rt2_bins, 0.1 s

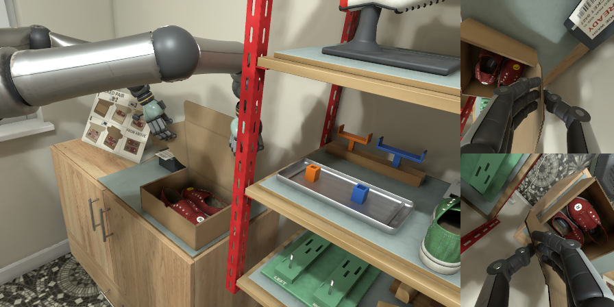R 677 -400 300, 17 3 -98, -72 68 -11, 0, tips 0 -10 144, 23 0 144, 0 6 146, -23 13 147. L 687 -22 248, 31 -41 -86, 90 41 12, 0, tips 0 13 144, 23 -2 145, 0 -3 145, -23 -4 146. Base. Camera -59 -926 755, 70 56 -44, 65 -76 6

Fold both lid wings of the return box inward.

0 125 131 128 135 123 113 255 128 128 128 128 128 128 128 128 128 128 128 128 124 124 128 118 124 146 255 128 128 128 128 128 128 128 128 128 128 128 128 128 128 128
